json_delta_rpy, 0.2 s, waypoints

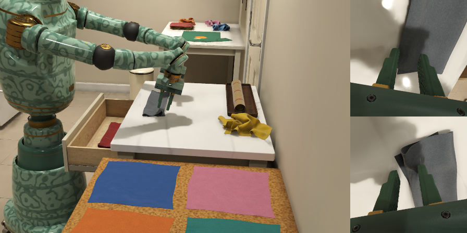R 583 -104 868, -24 0 -97, -97 -2 24, 27. L 573 120 869, -24 -1 -97, -97 -1 24, 27. Base. Camera 781 -1632 1461, -9 92 -38, 99 11 2

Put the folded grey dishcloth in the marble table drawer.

{"right": {"position": {"x": 0.9, "y": 1.2, "z": 5.4}, "rotation": {"roll": 0.1, "pitch": -2.0, "yaw": 0.0}, "grip": 0.28}, "left": {"position": {"x": 1.3, "y": -0.7, "z": 5.5}, "rotation": {"roll": 0.2, "pitch": -2.5, "yaw": 0.0}, "grip": 0.29}, "base": {"forward": 0.0, "left": -0.1, "turn_left": 0.0}}
